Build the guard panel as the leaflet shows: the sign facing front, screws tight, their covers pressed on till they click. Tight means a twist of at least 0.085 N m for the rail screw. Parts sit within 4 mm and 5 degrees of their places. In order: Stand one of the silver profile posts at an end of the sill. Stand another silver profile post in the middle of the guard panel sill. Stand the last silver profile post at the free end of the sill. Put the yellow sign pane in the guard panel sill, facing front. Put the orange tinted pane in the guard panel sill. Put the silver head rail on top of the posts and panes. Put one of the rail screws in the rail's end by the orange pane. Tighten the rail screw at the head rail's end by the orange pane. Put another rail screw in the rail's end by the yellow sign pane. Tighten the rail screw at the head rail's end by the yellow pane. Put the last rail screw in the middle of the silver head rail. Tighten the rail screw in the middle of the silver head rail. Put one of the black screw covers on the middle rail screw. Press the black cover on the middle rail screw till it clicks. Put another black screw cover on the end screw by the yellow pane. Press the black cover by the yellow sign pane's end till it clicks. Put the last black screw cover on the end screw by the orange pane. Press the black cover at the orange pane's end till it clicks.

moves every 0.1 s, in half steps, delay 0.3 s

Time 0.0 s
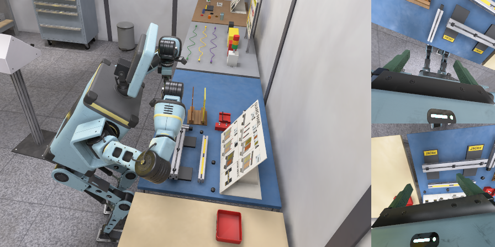C539 R500701481500600500498500600110e485682415 L489693561500600500502500400110e491674629

hold
L502502510502498498500e492494510
L505506524504494496500e477486527
L509510548506486492500e457478551
L512516574508478488500e446486567
L518520598512472484500e446506575
L523526615514468482500e440518581
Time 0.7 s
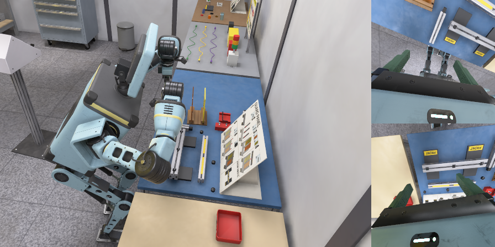C539 R500701481500600500498500600110e485682415 L490694565502600502506502400110e489673632

L525528623515466478500e424516582
L523526627515466476500e414518580
L523524629513466474500e410526574
L525524627513466474500e414534566
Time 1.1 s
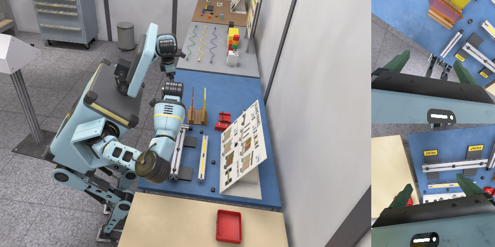C539 R500701481500600500498500600110e485682415 L495699587512598513528509404110e476673648

L523524617511468474500e423540554
L520522600509474476500e435542542
L516516578506480480500
L511508554504486486500
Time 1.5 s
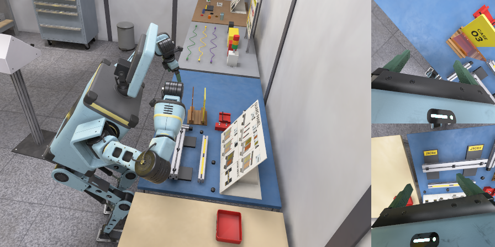C539 R500701481500600500498500600110e485682415 L500704614525593526553510416110e457679664

L507504528502492492500
L504502510
hold
hold
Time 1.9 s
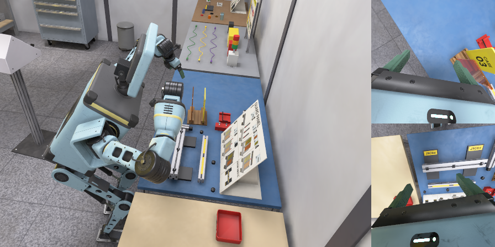C539 R500701481500600500498500600110e485682415 L502707629533588534565505424110e446687671

L500498500
R500492500 L500492500
R498480500e498482502 L498480500e500480498
R498468500e494468500 L498468500e498466498
R498460500500500498500e492458500 L500460498e496456498
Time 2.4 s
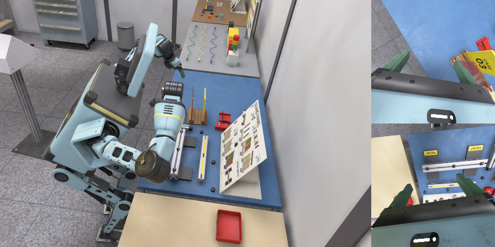C539 R500701481500600500498500600110e485682415 L503707630533588534565505424110e446688672

R500454500e494456502 L500452500e500456496
R500444500e494450506 L500442500e502452496
R500448500e494452504 L500448500e500454496
R500456500e494456502 L500456500502500498500e498458498
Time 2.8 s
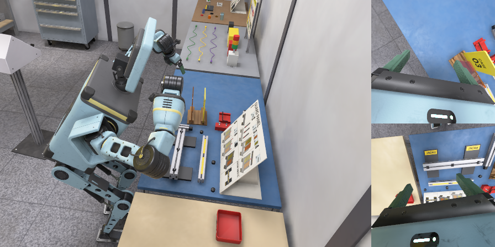C539 R499693481501600500498500600110e484676415 L502699630533588534565505424110e445681671

R500458500e494458502 L500460500e496460498
R500460500e494460502 L498460500e498462498
R500462500e494462500 L498462500e498464500
R500458500e494458502 L500458500e498460498
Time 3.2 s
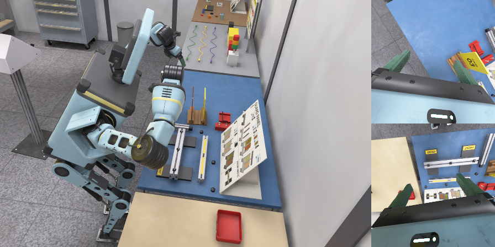C539 R499682481501600500498500600110e483665416 L502688630534588535565505424110e445672671

R500460500e494460500 L500460500e498462498
R498462500500500498500e494460500 L500460500e498462498
R498456500e494458502 L500456500e498458498
R500456500e492458502 L500458500e496458498
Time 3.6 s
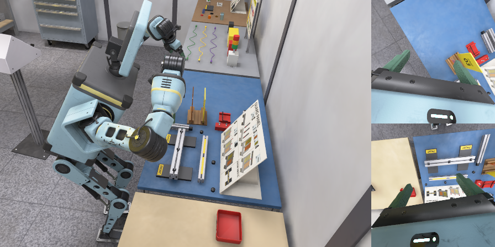C539 R499673481501600500498500600110e482656416 L502679630534587535565505424110e445663670

R500462500e494462502 L500462500e496464498
R500466500e494464502 L500466500e498468500
R500462500e492460502 L500462500e496464498
R500466500e492464502 L500466500e496466498
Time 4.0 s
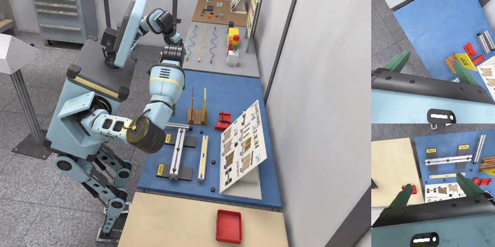C539 R499664481502600500498500600110e480647417 L502670630534587535565505424110e444654670

R502472500500500502500e494470502 L500472500e498472498
R504480500e492472500 L502480500e496474500
R504492500500500502500e492480498 L504492500500500502500e496480500
R502500500
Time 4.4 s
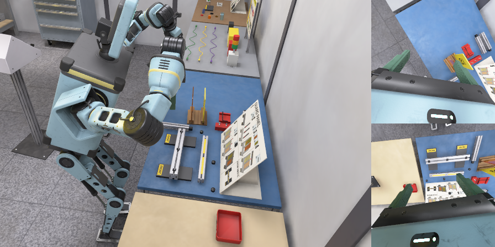C539 R499657481501600500498500600110e478639417 L502663630534587535565505424110e444647669

L500504500
hold
hold
L500498500
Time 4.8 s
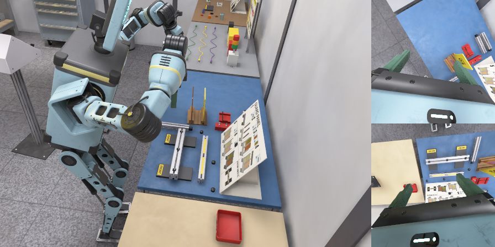C539 R500656481500600500498500600110e477635417 L503662630533588535565506424110e443642669

B500501499
B500503496
B500506491
B501511485
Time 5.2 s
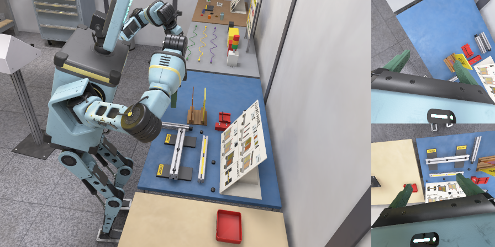C539 R500655481500600500498500600110e477635417 L503662630533588535565506424110e443643669

B501515479
B501518475
B501521471
R500500500 B502524466
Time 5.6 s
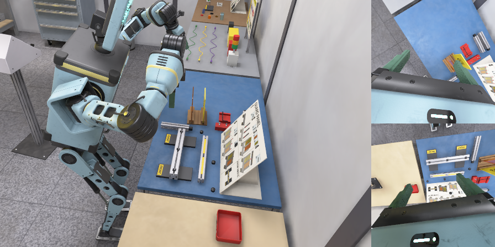C539 R498655481500600500501500600110e474635418 L506661630534588534562506422110e447643671

B503527461
B503530458
B503532455
B503533452
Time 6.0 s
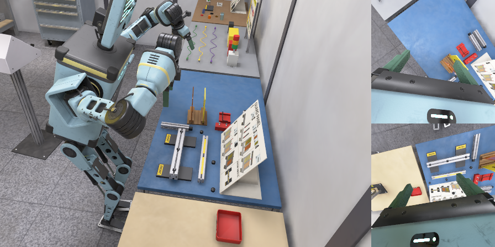C539 R493655482500600500511500599110e465635421 L516661629537588530555506416110e459643675

B503535450
B503537448
B503538447
B504539445
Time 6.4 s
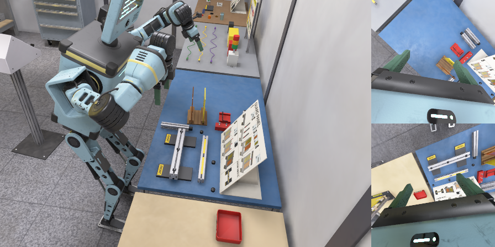C539 R487655484500600500525500597110e451635427 L530661627541588525542506410110e480643680

B504539445
B504538446
B503537447
B503537448
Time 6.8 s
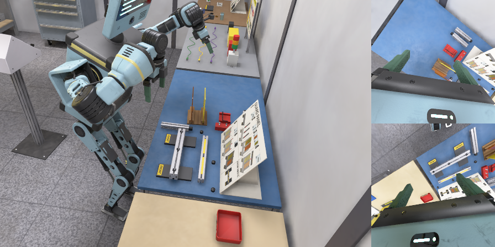C539 R480655488500600500540500592110e435635438 L545661622545588518527506404110e505643682

B503535450
B503534451
B503532454
B503530457
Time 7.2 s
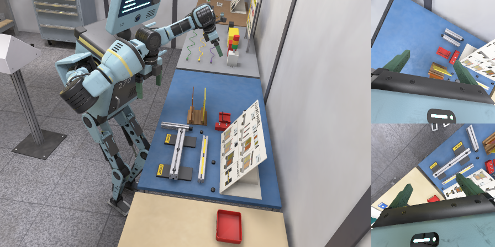C539 R474655492500600500554500584110e421635450 L560661614547588510511506401110e529643680

B503527461
B502525466
B501521471
B501518474
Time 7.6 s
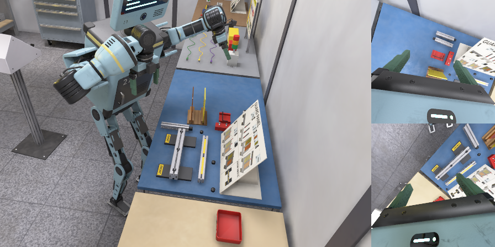C539 R470655497500600500565500576110e411635462 L571662606548588504498506400110e550643675

B501515479
B501511484
B500507490
hold
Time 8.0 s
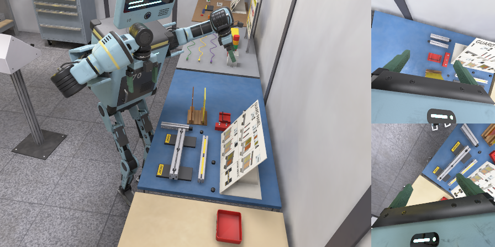C539 R467655500500600500571500570110e405635472 L578661600548588500489506401110e564643670

hold
hold
hold
hold
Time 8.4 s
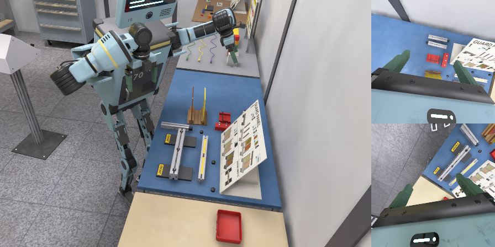C539 R466655501500600500573500568110e404635475 L579662598548588498487506401110e569643668

hold
hold
hold
E500504
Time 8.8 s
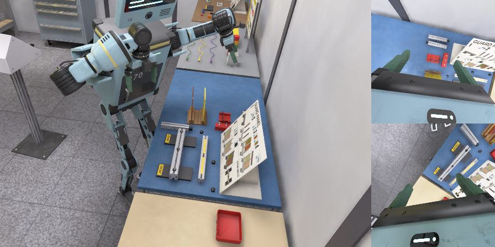C539 R466655501500600500573500568110e404635475 L579662598548588499487506401110e568643668

E500523
E500551
E500574
E500577
E500558
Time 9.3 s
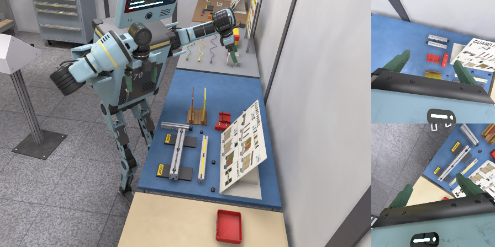C539 R466655501500600500573500568110e404635475 L579661598548588498487506401110e568643668

hold
hold
hold
hold
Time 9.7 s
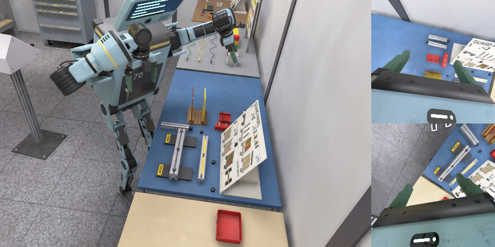C539 R466655501500600500573500568110e404635475 L579661598548588498487506401110e568643668

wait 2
R503512508500510497500e494494500
R510528518500522494494e485484505
R518548533500538492500e482476508 Le497496503
R524568547501552490491e489488503
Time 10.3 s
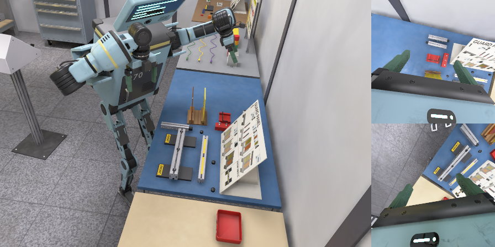C539 R466655501500600500573500568110e404635475 L579661598548588498487506401110e568643668

R530588558502566486500e508508497
R536594567504576481494e523510496
R536600570509576481500e532512498 Le501502499
R535598568511574480493e538504500
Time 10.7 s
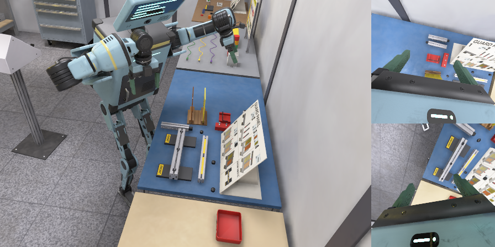C539 R470666508505600499589496546097e401632476 L579662598548588499487506401110e568642669

R533594564512570481500e550504503
R533588561514566483500e562514504 Le503502497
R533588561514566483494
R533588561515568481500
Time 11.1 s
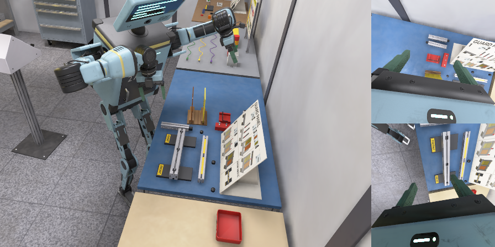C539 R477686522518598498598482492084e408634476 L579662598548588499487506401110e568643669

R532592563518566481493e588584506
R535592565522566480500e588608511
R535596568525570479494
R535598568526570478500
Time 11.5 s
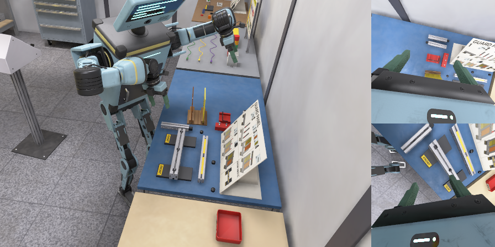C539 R484705536528596496579475444078e424639477 L579661598548588498487506401110e569643668

R536600572528570477495
R533592567528566479500
R529578557526556481500
R521556539519538485500
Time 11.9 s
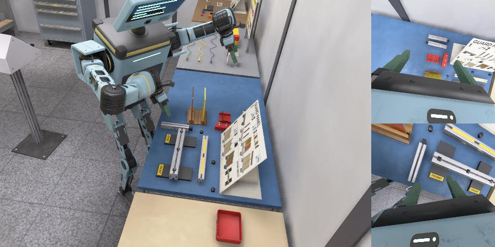C539 R491726550539592496537480409065e442662482 L579661598548588499487506401110e569643668

R512534522511522491500e506544522
R506518511506512497500
R504510507503506497503
R503504503501504499500
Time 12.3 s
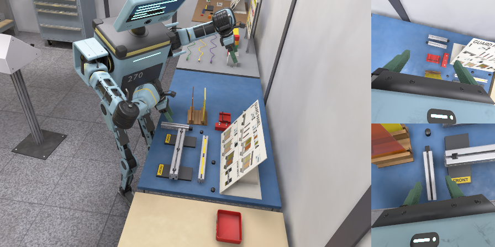C539 R497742562548587495495497400060e449687492 L579661598548588498487506401110e569643668

R501502501501502499496
hold
hold
hold
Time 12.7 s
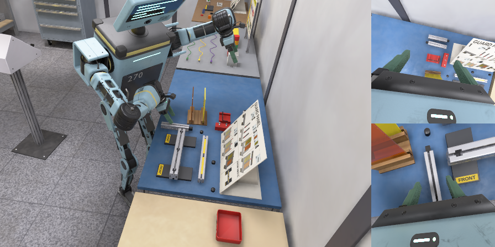C539 R498745564550587494489500401063e450690494 L579661598548588498487506401110e569643668

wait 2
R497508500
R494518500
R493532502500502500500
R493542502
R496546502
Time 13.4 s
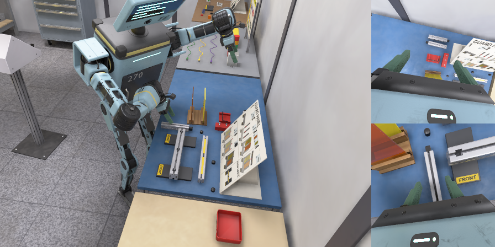C539 R498745564550586494489500401059e450691494 L579661598548588498487506401110e569643668

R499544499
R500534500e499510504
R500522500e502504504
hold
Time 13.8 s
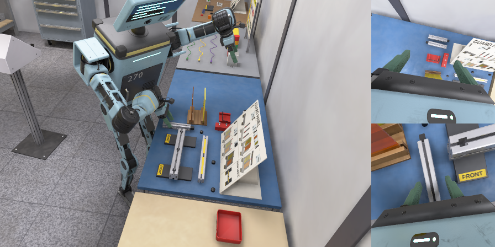C539 R497754564550587494488500401059e448696495 L579661598548588498487506401110e569643668

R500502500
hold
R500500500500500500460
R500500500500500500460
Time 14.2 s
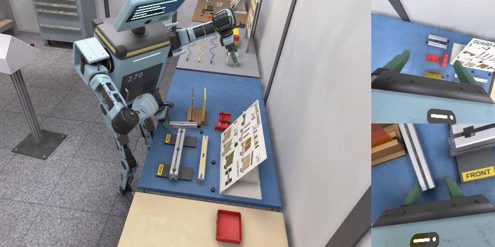C539 R497759564550587494488500401059e447698496 L579661598548588498487505401110e569643668

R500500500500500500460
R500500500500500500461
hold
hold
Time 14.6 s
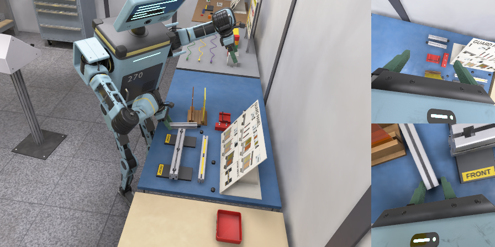C539 R497759565550587494488500401034e447698496 L579661598548588498487506401110e569643668

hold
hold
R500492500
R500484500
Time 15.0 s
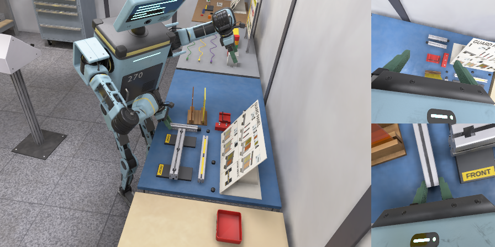C539 R497759564550587494488500401030e447698495 L579661598548588498487506401110e569643668

R503470500501502501500
R500456500504504501500
R501444499513508501500
R504438498524514503500e482478475
R506436497538524509500e471480470
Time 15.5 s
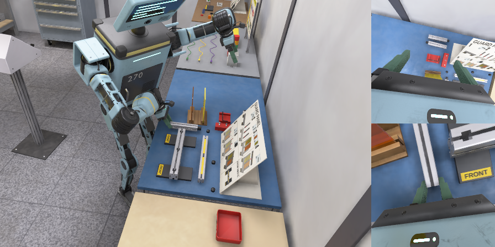C539 R497756564549587494487500401030e448696495 L579661598548588498487506401110e569643668

R506434497548530513500e459488467
R507434496554536518500e455494469
R507432496557538521500e457496473
R508432494557538524500e463498479
